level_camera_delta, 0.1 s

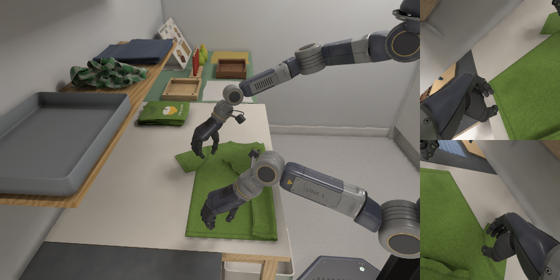R -23 636 820, 1 100 0, -90 1 -44, 29, tips 15 25 125, 21 69 125, 4 69 125, -12 70 121, -28 72 109. L 18 636 517, 0 100 0, 100 0 -9, 27, tips 15 -26 124, 21 -68 125, 4 -70 125, -12 -69 122, -27 -71 109. Base. Camera 1505, -1 57 82, 100 2 0

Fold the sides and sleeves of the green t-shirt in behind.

R499500501500500500501t500499500i500500500m500501500r500500500l500500500 L490499500500500500502t500501500i500499500m500501500r500500500l500500500 B500500500
